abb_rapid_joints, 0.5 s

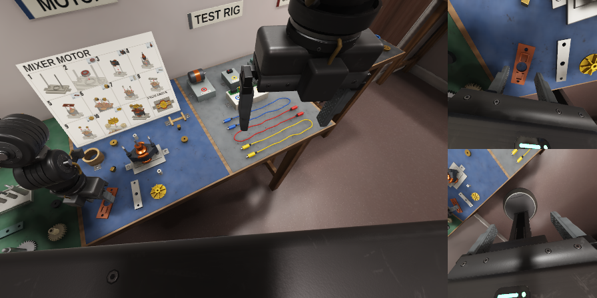R joints 137 21 -82 134 -71 47 -144, 298 -107 404, 0 0 -100, 0 -100 0, 110. L joints 96 59 -126 137 -65 -20 -22, 320 359 47, 0 0 -100, -10 -99 0, 52. Torso joints 792. Base. Camera 118 -3 621, 52 -4 -85, -7 -100 0
T_ROB_R: MoveAbsJ [136.9,20.6,-81.7,134.3,-70.6,47.3,-144.2], vmax, fine, tool0;
T_ROB_R: g_MoveTo 110.0;
T_ROB_L: MoveAbsJ [95.7,58.7,-126.0,137.5,-65.5,-20.3,-22.5], vmax, fine, tool0;
T_ROB_L: g_MoveTo 52.5;
Set_torso [791.6];
Set_base [0.0,0.0,0.0];

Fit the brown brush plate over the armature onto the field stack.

T_ROB_R: MoveAbsJ [136.9,20.6,-81.7,134.2,-70.6,47.3,-144.3], vmax, fine, tool0;
T_ROB_L: MoveAbsJ [93.8,58.8,-126.1,136.1,-64.4,-21.6,-24.3], vmax, fine, tool0;
